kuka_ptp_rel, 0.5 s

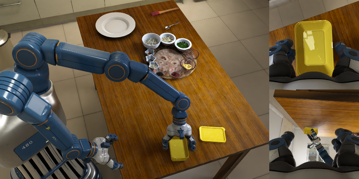R joints -41 73 -17 105 -37 -33 -78, 453 199 864, 34 63 -69, -88 47 0, 95, tips 0 -60 116, 15 58 118, -15 58 118. L joints 40 80 2 34 21 52 -9, 605 443 788, 41 -38 -83, -69 -73 0, 95, tips 0 59 116, 15 -58 117, -15 -58 117. Torso joints 238. Camera 814 -61 1851, -43 44 -79, 71 70 1

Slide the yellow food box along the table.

L: GRIP(72.4)
L: SET_thumb({thumb_x 0.0, thumb_y -12.4, thumb_z 0.1})
L: SET_index({index_x 0.0, index_y 11.0, index_z 0.4})
L: SET_middle({middle_x 0.0, middle_y 11.0, middle_z 0.4})
